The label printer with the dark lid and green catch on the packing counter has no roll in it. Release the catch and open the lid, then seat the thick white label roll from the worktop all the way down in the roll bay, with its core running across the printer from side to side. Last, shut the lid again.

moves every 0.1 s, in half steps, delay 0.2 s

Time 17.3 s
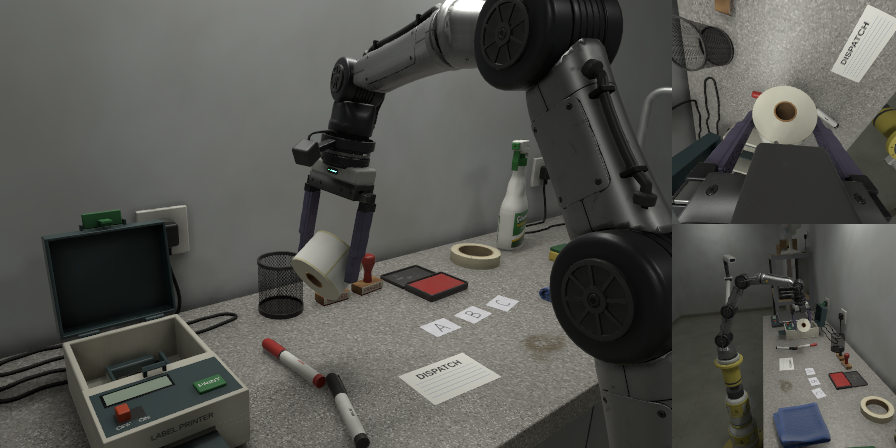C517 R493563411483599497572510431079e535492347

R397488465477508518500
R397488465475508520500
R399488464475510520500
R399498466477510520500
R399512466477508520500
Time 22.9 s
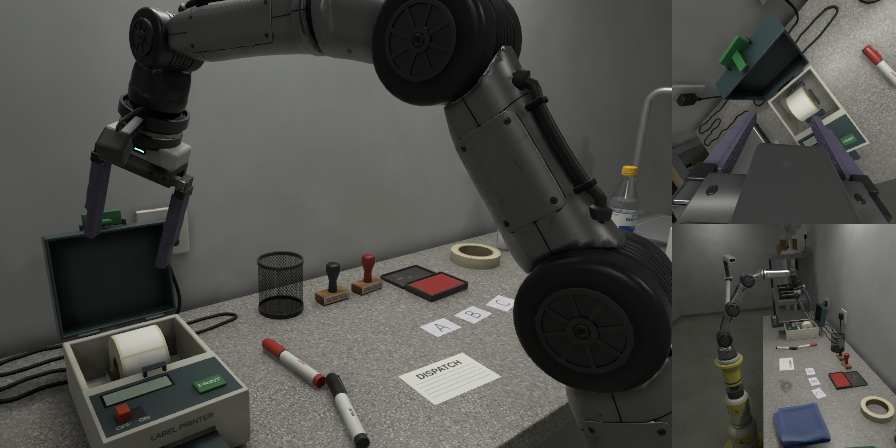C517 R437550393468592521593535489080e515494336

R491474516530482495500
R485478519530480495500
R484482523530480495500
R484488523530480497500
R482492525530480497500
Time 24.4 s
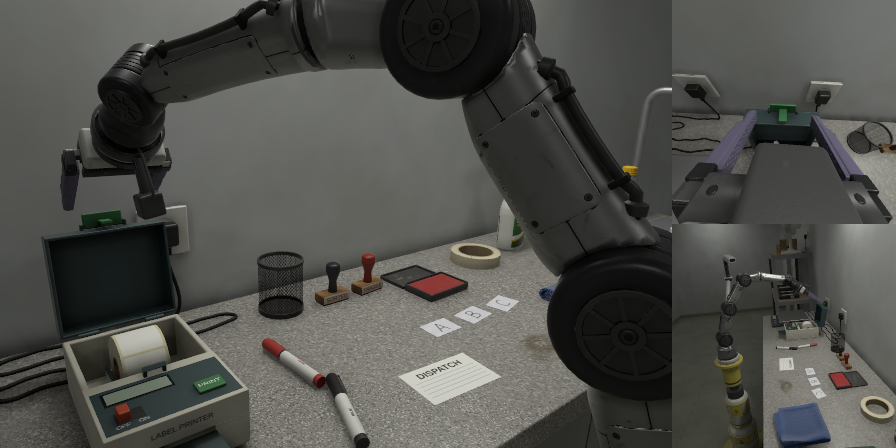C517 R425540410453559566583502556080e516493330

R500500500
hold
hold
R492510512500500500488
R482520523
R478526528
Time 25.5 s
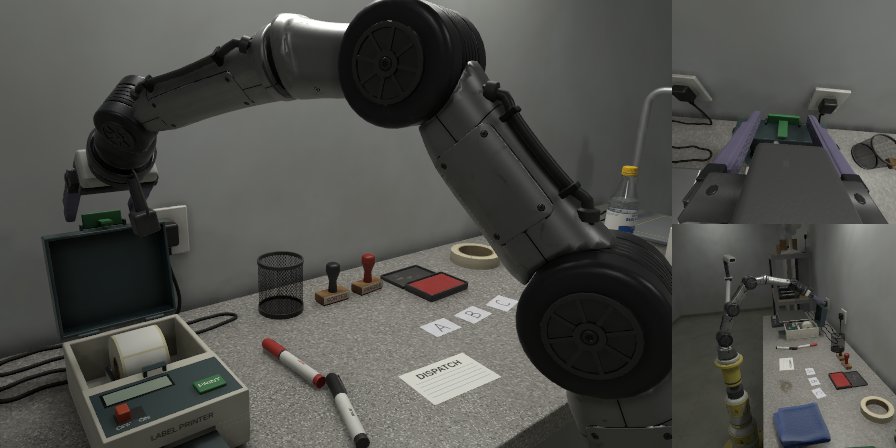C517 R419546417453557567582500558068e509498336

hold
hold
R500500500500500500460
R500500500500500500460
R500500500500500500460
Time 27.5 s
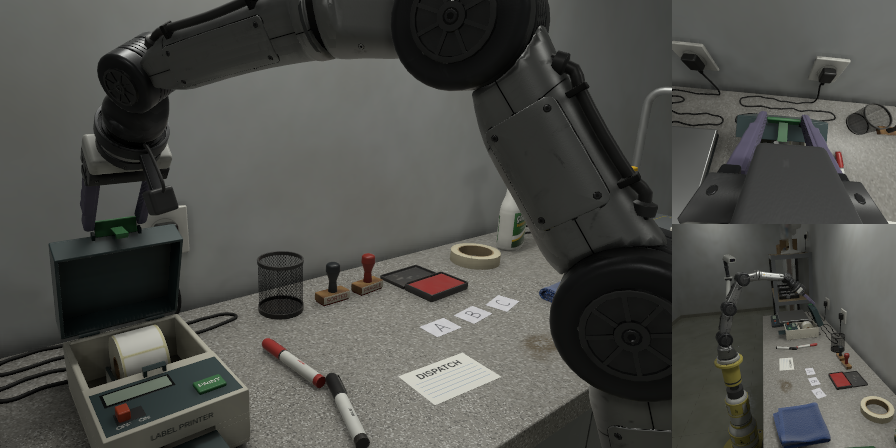C517 R430545402459572557581500558050e517492329

R548556433477500484500
R543564440477500484500
R536572449479500483500
R529574458482500487500
R519564470488500492500
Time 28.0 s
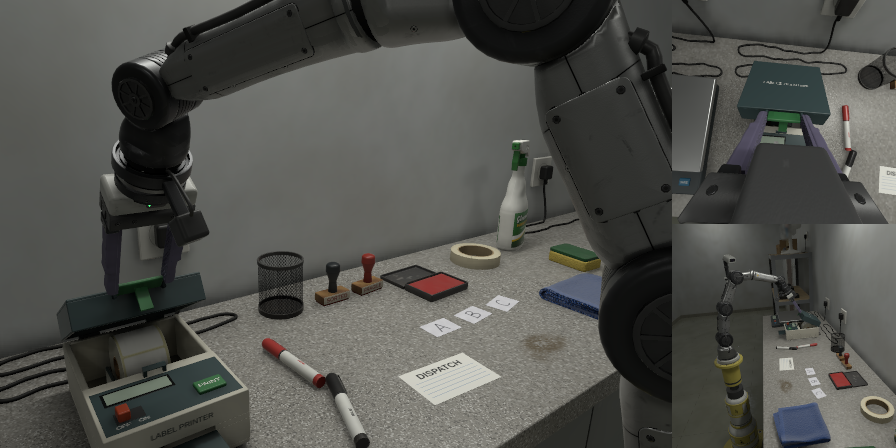C517 R444559382472588539581500558050e524488323

R513550482
R508536488502500502500
R505528493507500505500
R504516497514500510500
R502506500521500515500e517490483
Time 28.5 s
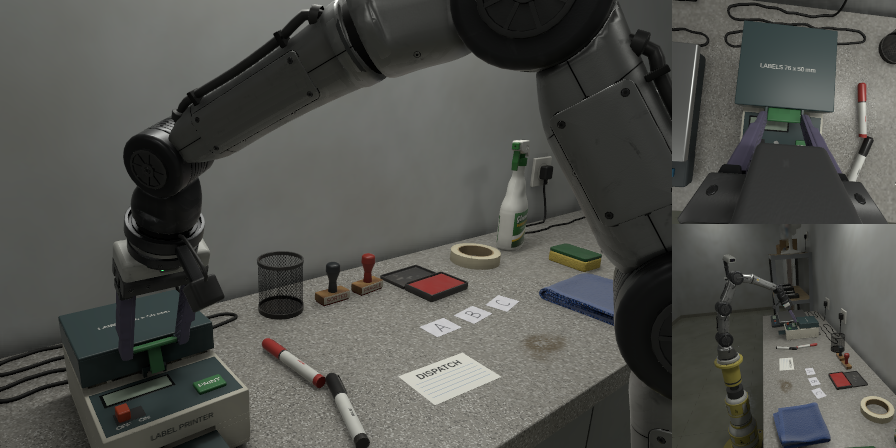C517 R449574376475590535581500558049e524489323

R502504500523500516500
R502504500521500515500
R500504500516500511500
R500502500509500507500
R500502500505500503500
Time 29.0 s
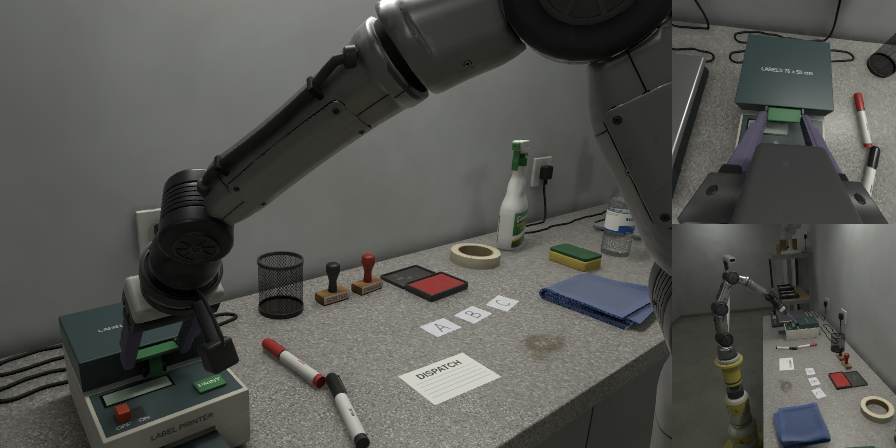C517 R449575376463577552582500558049e528488319

hold
hold
hold
R500502500498500500521
hold
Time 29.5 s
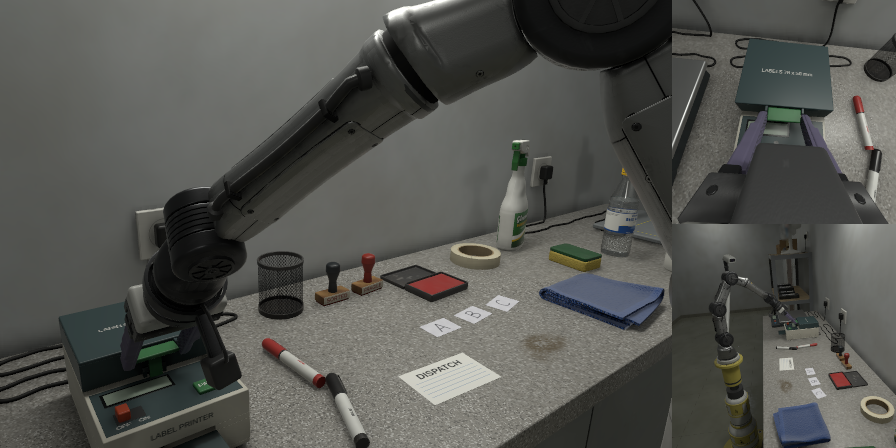C517 R449575376461574555582500558049e529489318

hold
hold
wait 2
R505486493500500500510
R510468486
R514446477
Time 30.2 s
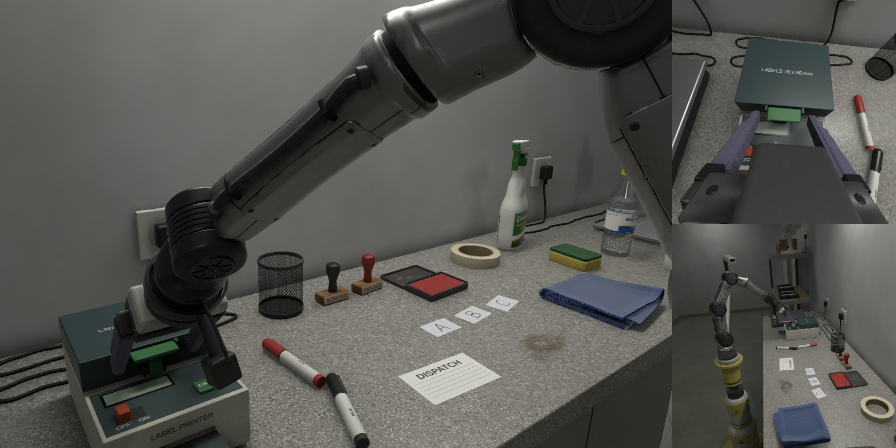C517 R449576376461574554582500558070e529489318

R519432470
R521428470
R520436474
R515452481
R508470488
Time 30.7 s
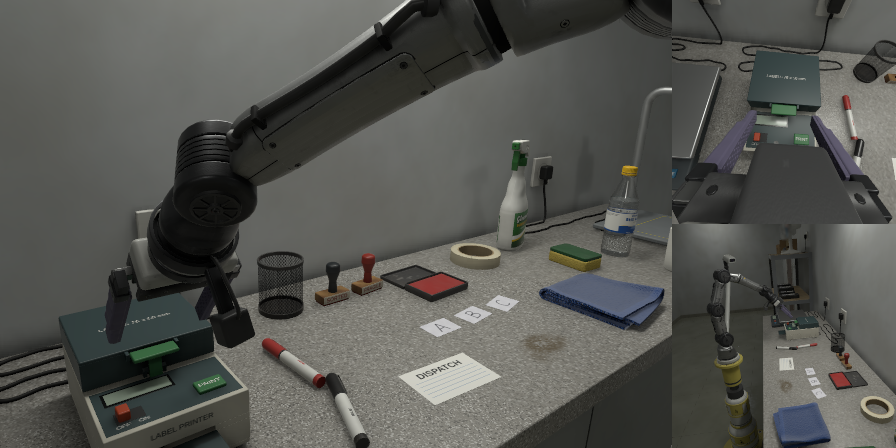C517 R453561369461574554582501558080e540485312

R503488493
hold
hold
hold
hold
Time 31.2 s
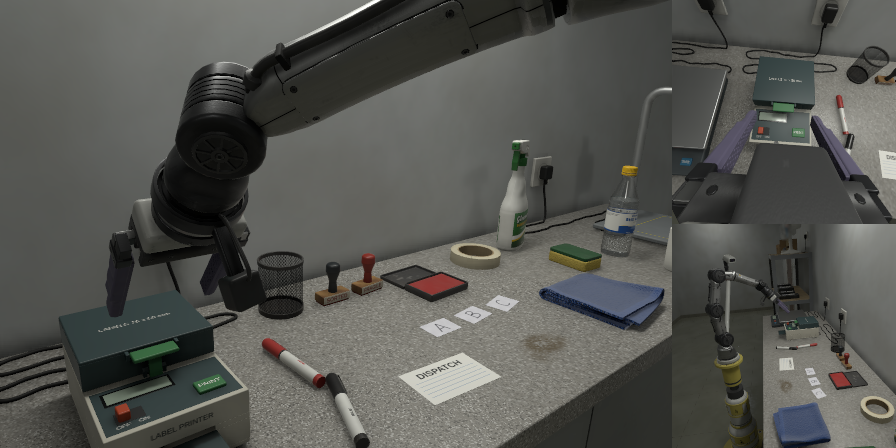C517 R456554366461574554582500558080e545483310

hold
hold
hold
hold
hold
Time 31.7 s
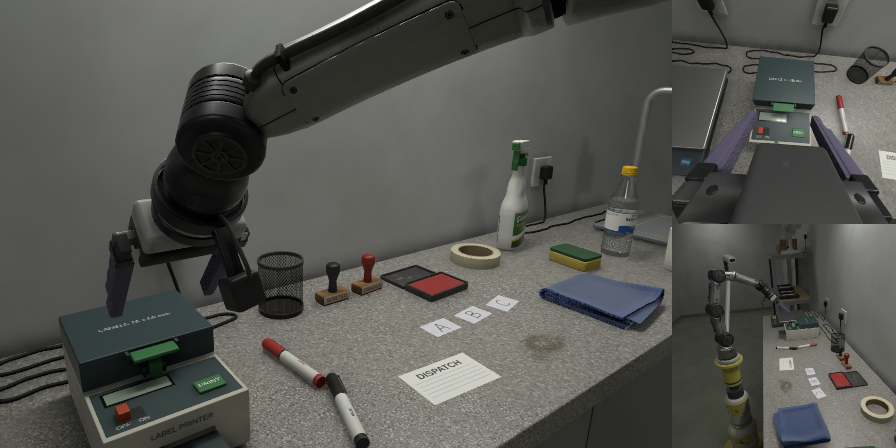C517 R455554366461574554582500558080e545483310

hold
hold
hold
hold
hold
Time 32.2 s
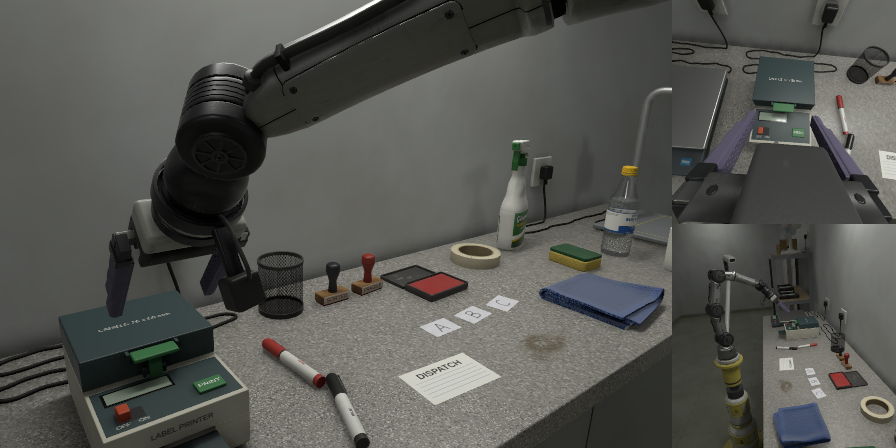C517 R455554366461574554582500558080e545483310

done
